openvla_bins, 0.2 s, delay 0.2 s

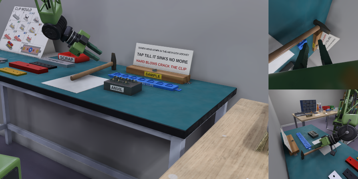R -161 -153 1339, 77 50 41, 23 -80 55, 30. Camera 338, 5 -95 -30

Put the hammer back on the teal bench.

131 127 138 151 170 136 74
